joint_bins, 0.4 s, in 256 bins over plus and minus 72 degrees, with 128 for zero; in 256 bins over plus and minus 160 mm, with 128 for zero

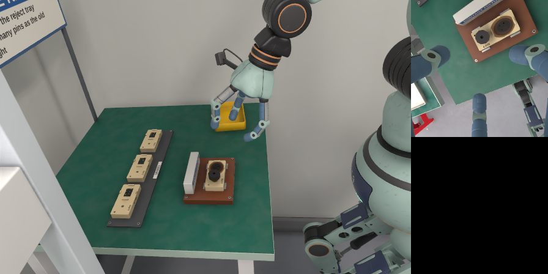R joints -9 -11 139 -4 17 164, 357 59 988, 43 7 -90, -78 -47 -41, 70, tips 0 -43 146, 37 22 147, -38 22 147. Torso joints 226. Base. Camera 309 647 1376, 15 -80 -58, -99 -11 -10

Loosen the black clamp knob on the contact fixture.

128 128 127 127 128 128 127 128 128 128 128 128 128 128 128 128 99 128 128 128
